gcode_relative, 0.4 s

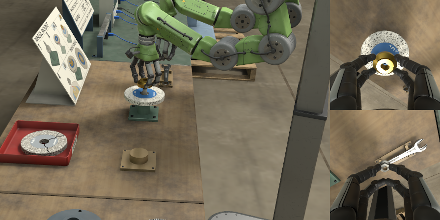R 494 -164 121, 0 0 -100, -20 -98 0, 14, tips 19 -15 146, 18 16 146, -18 7 142, -18 -4 143. L 478 143 138, 0 0 -100, 85 -52 0, 40, tips 19 28 146, 18 -28 146, -18 -28 146, -18 28 146. Base. Camera -59 1766 895, 24 -86 -45, -95 -30 6

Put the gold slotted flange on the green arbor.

T1 G91 G1 X0.0 Y0.0 Z0.0 A0.0 B0.0 C0.0 S0.3
T2 G91 G1 X0.6 Y0.8 Z-9.6 A0.0 B0.0 C0.0 S25.6
